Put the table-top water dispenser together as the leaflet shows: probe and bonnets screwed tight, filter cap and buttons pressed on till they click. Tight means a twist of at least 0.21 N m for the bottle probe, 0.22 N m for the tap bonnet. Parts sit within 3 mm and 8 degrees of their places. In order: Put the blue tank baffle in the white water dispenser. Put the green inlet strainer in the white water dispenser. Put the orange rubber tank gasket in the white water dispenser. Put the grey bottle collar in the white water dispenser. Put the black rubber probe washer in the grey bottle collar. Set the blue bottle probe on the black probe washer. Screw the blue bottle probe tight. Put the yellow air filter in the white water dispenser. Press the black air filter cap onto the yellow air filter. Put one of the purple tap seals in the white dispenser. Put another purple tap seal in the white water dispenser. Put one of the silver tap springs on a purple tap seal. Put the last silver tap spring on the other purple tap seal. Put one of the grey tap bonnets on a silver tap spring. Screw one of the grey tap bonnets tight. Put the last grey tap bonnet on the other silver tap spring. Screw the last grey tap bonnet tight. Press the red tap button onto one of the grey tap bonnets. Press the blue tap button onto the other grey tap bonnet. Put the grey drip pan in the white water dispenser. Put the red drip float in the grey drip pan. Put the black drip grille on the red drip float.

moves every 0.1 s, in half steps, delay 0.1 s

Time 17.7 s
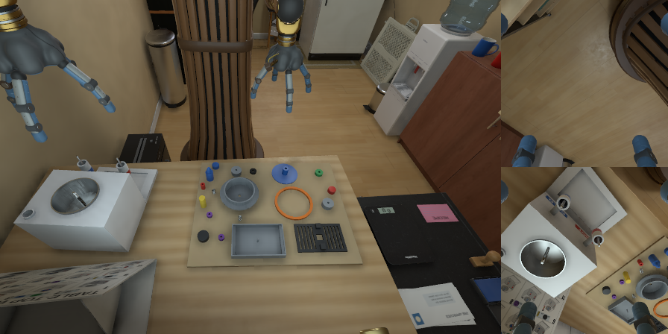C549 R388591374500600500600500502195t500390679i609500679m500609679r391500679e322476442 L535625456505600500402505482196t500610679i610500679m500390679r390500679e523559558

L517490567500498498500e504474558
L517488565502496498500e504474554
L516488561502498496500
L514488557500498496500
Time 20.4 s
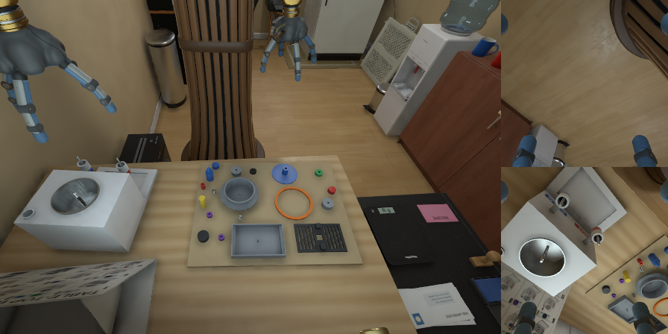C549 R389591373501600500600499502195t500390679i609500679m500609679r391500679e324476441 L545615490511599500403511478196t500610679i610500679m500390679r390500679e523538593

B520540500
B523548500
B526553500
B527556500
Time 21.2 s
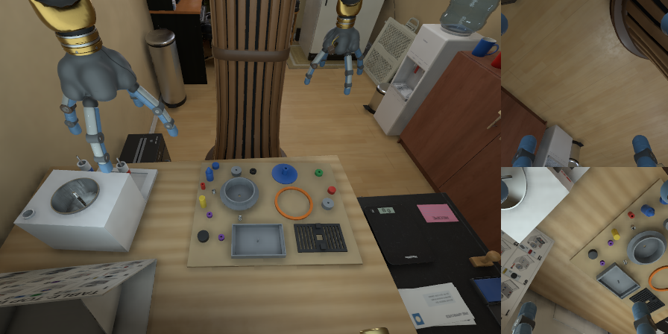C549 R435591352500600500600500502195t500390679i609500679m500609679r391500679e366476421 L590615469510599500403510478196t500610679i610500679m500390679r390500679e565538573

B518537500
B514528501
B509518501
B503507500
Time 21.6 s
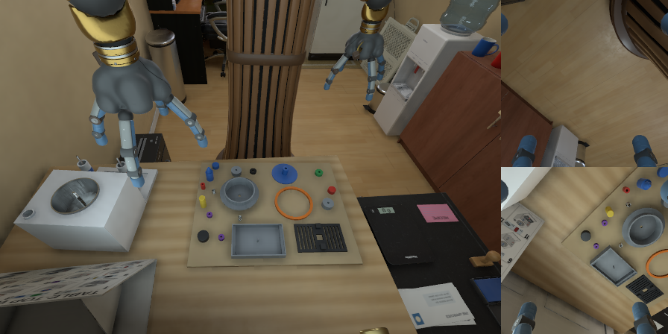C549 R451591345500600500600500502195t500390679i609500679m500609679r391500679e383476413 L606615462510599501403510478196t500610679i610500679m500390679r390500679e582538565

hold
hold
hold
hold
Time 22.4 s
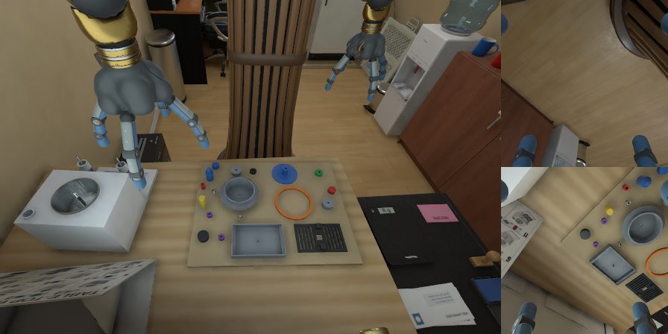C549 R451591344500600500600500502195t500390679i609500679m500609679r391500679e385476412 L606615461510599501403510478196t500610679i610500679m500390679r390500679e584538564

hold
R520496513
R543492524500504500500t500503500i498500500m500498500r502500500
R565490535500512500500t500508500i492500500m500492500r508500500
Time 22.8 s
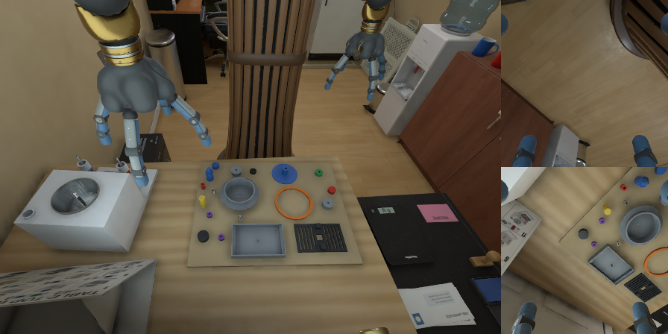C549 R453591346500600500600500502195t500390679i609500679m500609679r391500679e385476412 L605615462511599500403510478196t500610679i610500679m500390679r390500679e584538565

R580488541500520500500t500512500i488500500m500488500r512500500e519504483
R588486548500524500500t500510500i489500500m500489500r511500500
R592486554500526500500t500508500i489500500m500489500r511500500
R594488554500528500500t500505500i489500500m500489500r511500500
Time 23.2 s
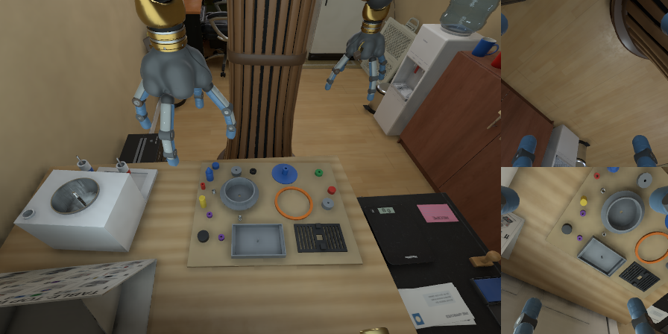C549 R471588355500600500599500485174t500403679i597500679m500597679r403500679e389478409 L606615462511599500403510478196t500610679i610500679m500390679r390500679e584538565

R594488554500528500500t500505500i489500500m500489500r511500500e543520470
R594488552500526500500t500506500i489500500m500489500r511500500
R596488552502526500500t500507500i489500500m500489500r511500500
R594488554502526500500t500508500i489500500m500489500r511500500
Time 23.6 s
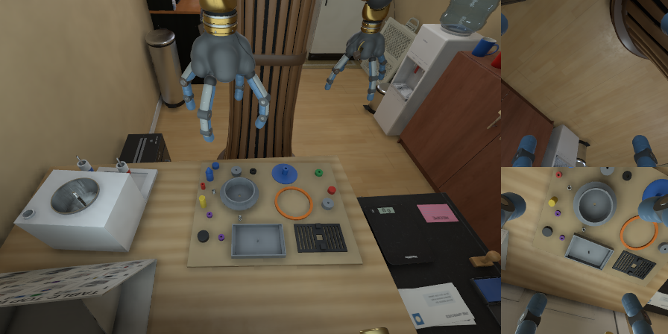C549 R492586367500600500593500464154t500410679i584500679m500584679r416500679e398483403 L606615462511599500403510478196t500610679i610500679m500390679r390500679e584538565

R594488552500526500500t500508500i489500500m500489500r511500500e557530472
R594490554500526500500t500509500i489500500m500489500r511500500e563530473
R594492554500526500500t500509500i489500500m500489500r511500500e567532475
R594492554500526498500t500509500i488500500m500488500r512500500e571534477
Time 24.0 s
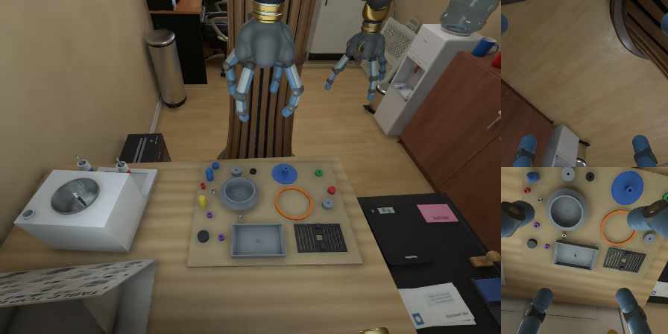C549 R513584378500600500584500446131t500420679i571500679m500571679r429500679e411490397 L606615462511599500403510478196t500610679i610500679m500390679r390500679e584538565

R592494554500526498500t500509500i488500500m500488500r512500500e575536481
R586496550500524500500t500510500i488500500m500488500r512500500e577534483
R580500545500520500500t500512500i487500500m500487500r513500500e575532487
R563506537500512500500t500512500i487500500m500487500r513500500e558526492
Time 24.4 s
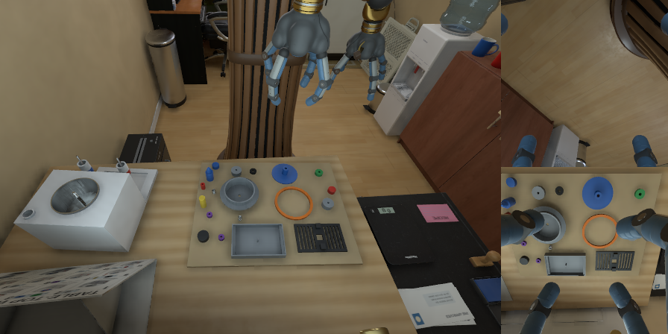C549 R532583389499600500572501430105t500432679i557500679m500557679r443500679e428497392 L606615462511599500403510478196t500610679i610500679m500390679r390500679e584538565

R543510526t500512500i487500500m500487500r513500500e540516496
R521506515498500498500t500513500i487500500m500487500r513500500
Rt500513500i487500500m500487500r513500500
R498498504500500498500t500513499i488500499m500488499r512500499
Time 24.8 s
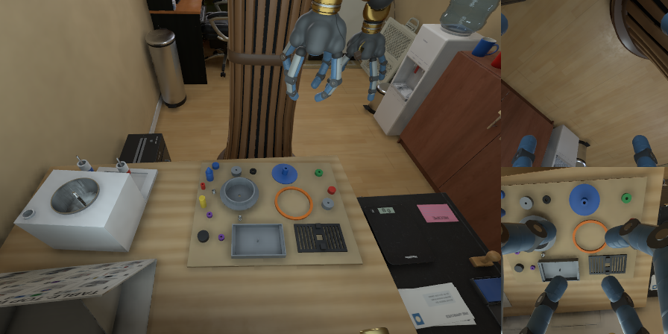C549 R541584394499600500569500428074t500448679i542500679m500542679r458500679e438501391 L606615462510599500403510478196t500610679i610500679m500390679r390500679e584538565

Rt500513499i493500499m500493499r507500499
R498498502t500513500i496500500m500496500r504500500
Rt500502500i498500499m500498499r502500499
Rt500506497i486500495m500486495r514500495
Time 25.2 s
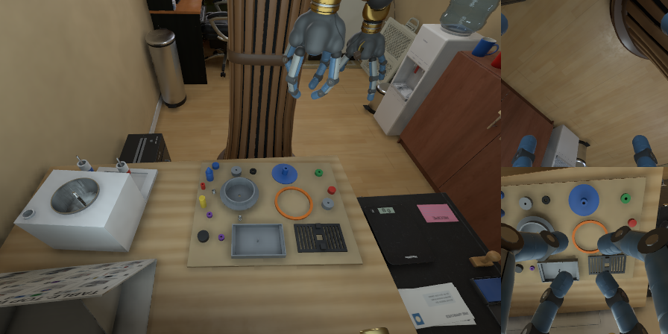C549 R541584394500600500569500428049t500464679i533500679m500533679r467500679e438501391 L606615462510599500403510478196t500610679i610500679m500390679r390500679e584538565

Rt500502500i499500500m500499500r501500500
Rt500505499i495500498m500495498r505500498
Rt500512496i487500494m500487494r513500494
Rt500500501i504500502m500504502r496500502
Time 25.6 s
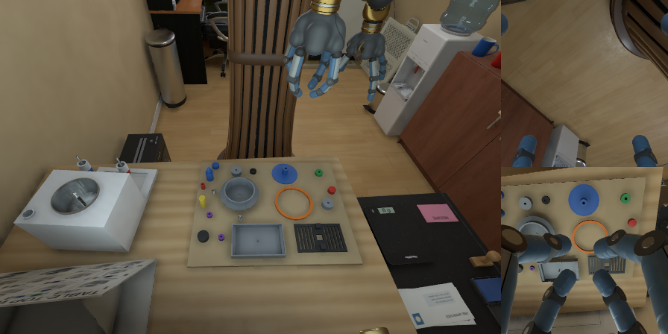C549 R541584394500600500569500428040t500467678i527500677m500527677r473500677e438501391 L606615462510599500403510478196t500610679i610500679m500390679r390500679e584538565

Rt500500501i501500501m500501501r499500501
Rt500495504i512500505m500512505r488500505 L500502502
R498506504t500499501e500506498 L500508502e500512498
R498516504e500516498 L500514502e500522498
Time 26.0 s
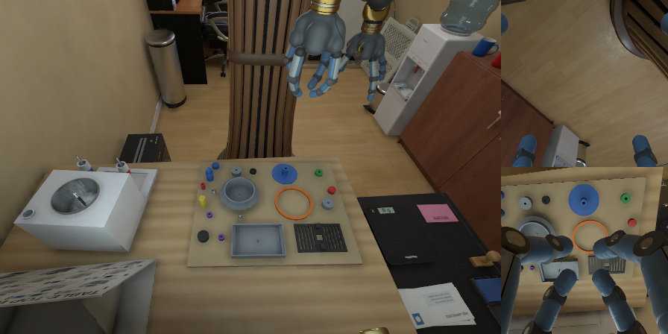C549 R541584394500600500569500428040t500469679i528500678m500528678r472500678e438501391 L606616462510599500403510478196t500610679i610500679m500390679r390500679e584538565

R500524502e500526500 L498522502e500528498
R500530502e500532500 L498530502e500534498
R498538502e500540500 L500540502e500542498
R498544502e500544502 L500546502e500546496
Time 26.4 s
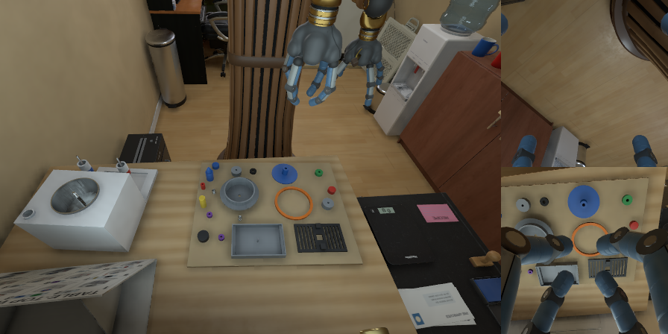C549 R541591394500600500569500428043t500469679i532500679m500532679r468500679e438507391 L606622462510599500403510478196t500610679i610500679m500390679r390500679e584544565

R500550502e502548502 L498552502e500544496
R500548502e502546502 L498548502e500542496
R498542502e500542500 L500542502e500542498
R498538502e500540500 L500538502e500542498
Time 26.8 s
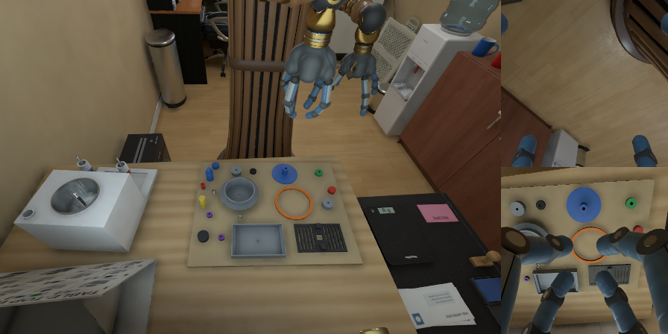C549 R541602394500600500569500428043t500469679i532500679m500532679r468500679e438517392 L606633462510599500403510478196t500610679i610500679m500390679r390500679e584553564

R498540504e500540500 L500538502e500542498
R500538502e500538500 L498536502e500542498
R500538502e500540500 L498540502e500542498
R500536502e500540500 L500538502e500542498
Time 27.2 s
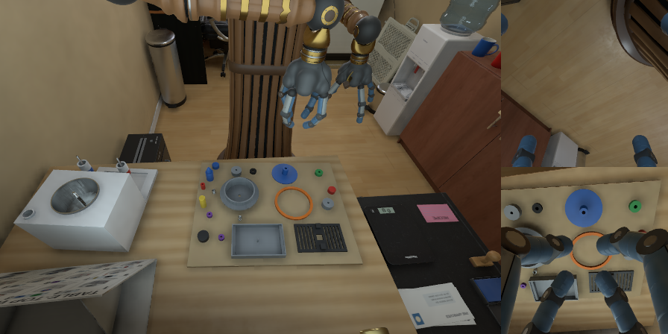C549 R541611394500600500569500428043t500469679i532500679m500532679r468500679e438526392 L606642462510599500403510478196t500610679i610500679m500390679r390500679e584562564

R498540502e500540500 L500540502e500542498
R498538502e500540500 L500538502e500542498
R498536502e500540500 L498538502e502542498
R500538502e500540500 L498540502e502542498
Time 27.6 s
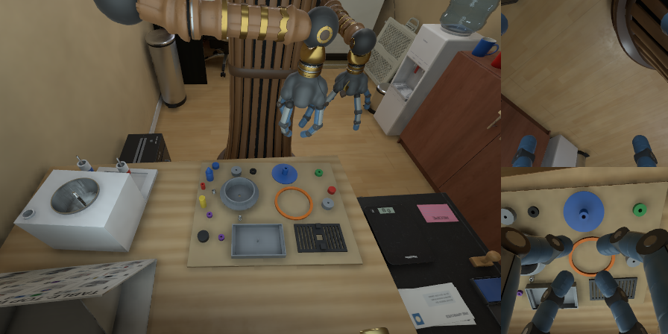C549 R541620394500600500569500428043t500469679i532500679m500532679r468500679e438535392 L606651462510599500403510478196t500610679i610500679m500390679r390500679e584571564

R500538502e502540500 L500538502e500542498
R500540502e500540500 L500538502e500542498
R498538502e500540500 L500538502e500542498
R498538502e500540500 L498540502e500542498
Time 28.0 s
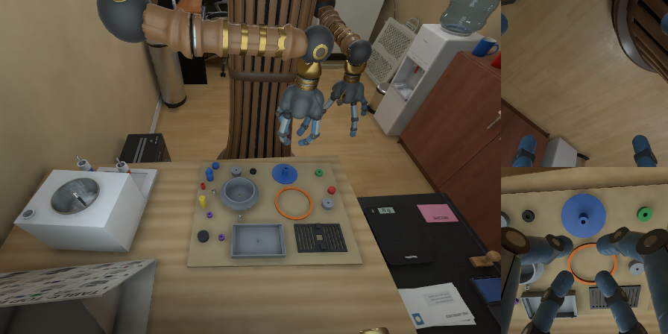C549 R541629394500600500569500428043t500469679i532500679m500532679r468500679e438544392 L606660462510599500403510478196t500610679i610500679m500390679r390500679e584580564

R500540502e500540500 L498540502e500542498
R500540502e502540500 L500540502e500542498
R500538502e500540500 L500538502e500542498
R498538502e500540500 L500538502e500542498
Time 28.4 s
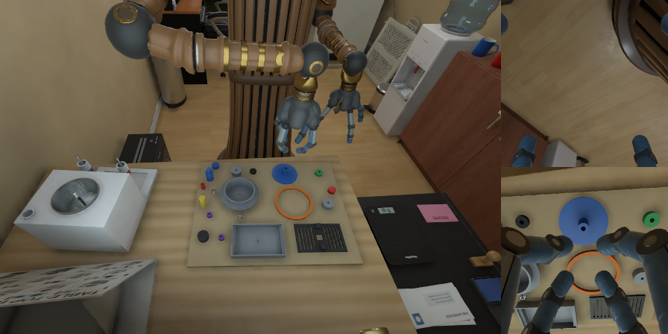C549 R541638394500600500569500428043t500469679i532500679m500532679r468500679e438553392 L606669462510599500403510478196t500610679i610500679m500390679r390500679e584589564

R498538502e500540500 L500538502e500542498
R500538502e500540500 L498540502e500542498
R500540502e500540500 L498540502e500542498
R498540502e500540500 L500540500e500542498
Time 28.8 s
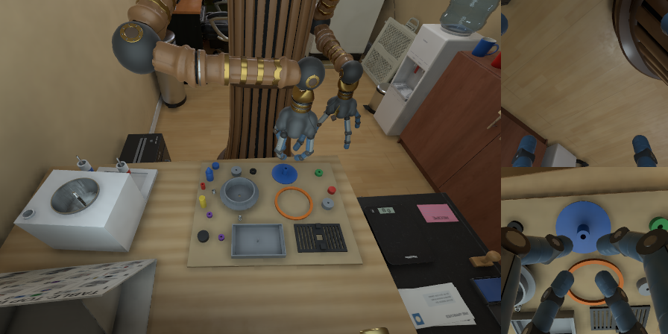C549 R541647394500600500569500428043t500469679i532500679m500532679r468500679e438562392 L606678462510599500403510478196t500610679i610500679m500390679r390500679e584598564

R498534502e500538500 L500534500e502542498
R500526502e500534498 L500528502e502540498
R500518502e500526498 L500520502e500532500
R500510502 L498510502e500518498
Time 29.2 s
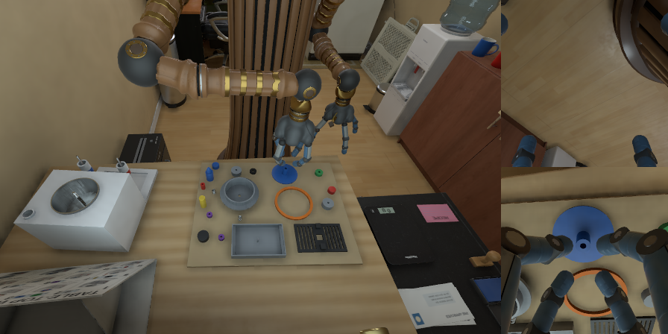C549 R541654394500600500569500428043t500469679i532500679m500532679r468500679e438570391 L606685462510599500403510478196t500610679i610500679m500390679r390500679e584607564

hold
hold
R498516500
R496532498
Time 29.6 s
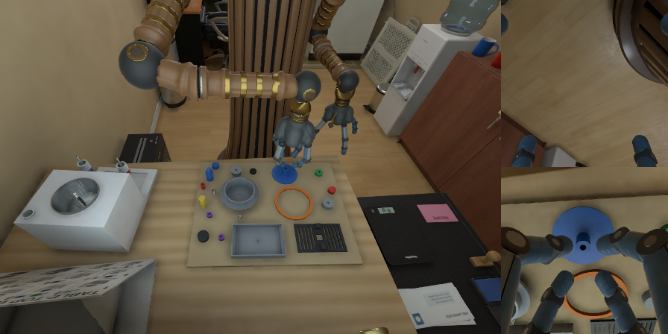C549 R541655394500600500569500428043t500469679i532500679m500532679r468500679e438572391 L606686462510599500403510478196t500610679i610500679m500390679r390500679e584609564

R496544496
R498548496
R498542500e504514506
R498530502
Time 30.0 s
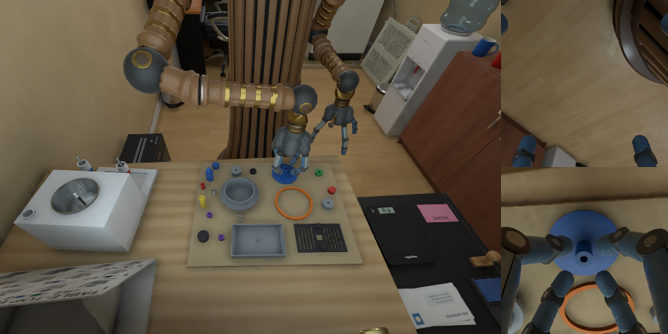C549 R540665393500600500569500428043t500469679i532500679m500532679r468500679e438576393 L606686462510599500403510478196t500610679i610500679m500390679r390500679e584609564

R500516502
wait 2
Rt500502500i497500500m500497500r503500500
Rt500505500i495500500m500495500r505500500
Ri495500500m500495500r505500500
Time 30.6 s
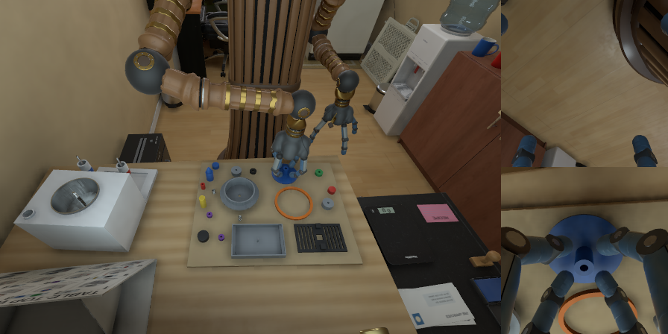C549 R540668393500600500569500428043t500469679i532500679m500532679r468500679e438577394 L606686462510599500403510478196t500610679i610500679m500390679r390500679e584609564

Rt500505500i494500500m500494500r506500500
Rt500505500i494500500m500494500r506500500
Ri494500500m500494500r506500500
Rt500505500i494500499m500494499r506500499
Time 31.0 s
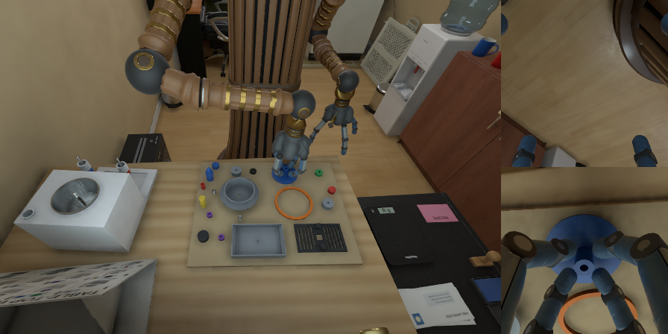C549 R540668393500600500569500428030t500475679i525500679m500525679r475500679e438577394 L606686462510599500403510478196t500610679i610500679m500390679r390500679e584609564

Rt500505500i494500499m500494499r506500499
Ri494500500m500494500r506500500
Rt500505500i498500500r502500500
Rt500504498i494500497m500494497r506500497
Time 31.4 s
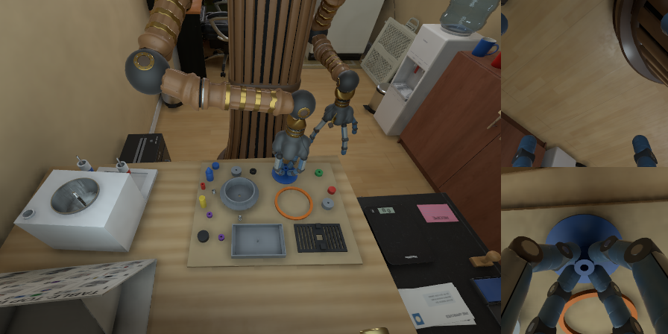C549 R540668393500600500569500428020t500480679i519500679m500519679r480500679e438577394 L606686462510599500403510478196t500610679i610500679m500390679r390500679e584609564

Rt500508495i488500492m500488492r512500492
Rt500512492i482500489m500482488r518500489
Rt500511493i483500490m500483490r517500490
Ri484500491m500484491
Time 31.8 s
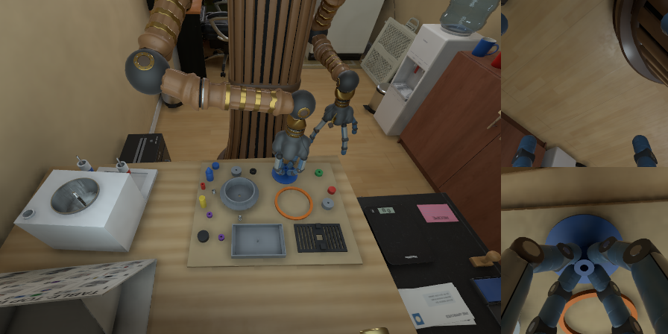C549 R540668393500600500569500428017t500482678i518500678m500518678r482500678e438578394 L606686462510599500403510478196t500610679i610500679m500390679r390500679e584609564

Rr516500491
hold
R498496500
R494480498
R484460495
